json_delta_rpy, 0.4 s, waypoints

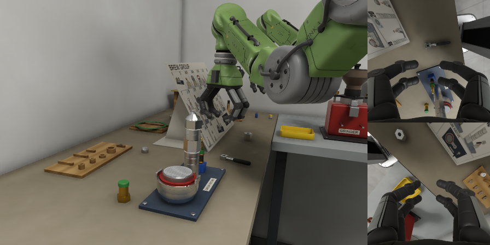R 404 -424 170, 0 0 -100, 90 -43 0, 31, tips 18 -23 146, 18 24 147, -18 24 147, -18 -24 147. L 352 4 121, 0 1 -100, -99 11 0, 38, tips 19 27 131, 18 -27 131, -18 -27 131, -18 27 131. Base. Camera -9 682 287, 57 -79 -22, -81 -59 3

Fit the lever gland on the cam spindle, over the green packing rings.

{"right": {"position": {"x": -0.4, "y": -0.3, "z": 0.0}, "rotation": {"roll": 0.1, "pitch": 0.0, "yaw": 0.0}, "thumb": {"thumb_x": 0.0, "thumb_y": -0.1, "thumb_z": 0.0}, "index": {"index_x": 0.0, "index_y": -0.1, "index_z": 0.2}, "middle": {"middle_x": 0.0, "middle_y": -0.3, "middle_z": -0.1}, "ring": {"ring_x": 0.0, "ring_y": 0.1, "ring_z": 0.1}}, "left": {"position": {"x": 13.2, "y": -104.5, "z": -22.2}, "rotation": {"roll": -0.4, "pitch": 0.0, "yaw": -26.9}, "thumb": {"thumb_x": 0.0, "thumb_y": -0.6, "thumb_z": 0.0}, "index": {"index_x": 0.0, "index_y": -0.1, "index_z": -0.1}, "middle": {"middle_x": 0.0, "middle_y": 0.4, "middle_z": -0.1}, "ring": {"ring_x": 0.0, "ring_y": 0.1, "ring_z": -0.1}}, "base": {"forward": 0.1, "left": -0.1, "turn_left": 0.0}}
